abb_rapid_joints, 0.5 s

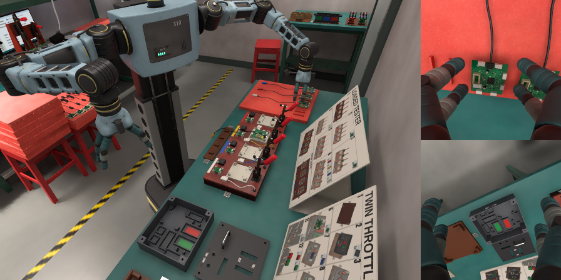R joints 80 79 -73 113 -89 97 123, 418 -358 258, 0 0 -100, 0 100 0, 112, tips 19 -66 131, 19 66 131, -19 66 131, -19 -66 131. L joints 56 86 -81 85 93 -63 -63, 390 531 72, 2 -5 -100, -50 86 -5, 60, tips 19 38 131, 19 -38 131, -19 -37 131, -19 38 131. Torso joints 757. Base. Camera 981 -473 707, -62 46 -64, 62 78 -5
T_ROB_R: MoveAbsJ [79.6,79.3,-72.6,112.7,-89.0,97.3,123.2], vmax, fine, tool0;
T_ROB_R: g_MoveTo 111.7;
T_ROB_R: Set_thumb [18.6,-65.8,131.2];
T_ROB_R: Set_index [18.6,65.7,131.2];
T_ROB_R: Set_middle [-18.6,65.7,131.2];
T_ROB_R: Set_ring [-18.6,-65.7,131.2];
T_ROB_L: MoveAbsJ [55.6,86.5,-81.1,85.5,93.2,-63.2,-62.5], vmax, fine, tool0;
T_ROB_L: g_MoveTo 59.6;
T_ROB_L: Set_thumb [18.6,37.9,131.2];
T_ROB_L: Set_index [18.6,-37.8,131.2];
T_ROB_L: Set_middle [-18.6,-37.2,130.6];
T_ROB_L: Set_ring [-18.6,37.5,130.8];
Set_torso [757.4];
Set_base [0.0,0.0,0.0];

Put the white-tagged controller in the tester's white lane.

T_ROB_R: MoveAbsJ [79.5,79.3,-72.6,112.7,-89.0,97.3,123.2], vmax, fine, tool0;
T_ROB_L: MoveAbsJ [53.9,84.1,-82.3,83.6,92.2,-60.1,-62.9], vmax, fine, tool0;
T_ROB_L: g_MoveTo 59.7;
T_ROB_L: Set_thumb [18.6,38.1,131.2];
T_ROB_L: Set_index [18.6,-38.2,131.2];
T_ROB_L: Set_middle [-18.6,-37.5,130.6];
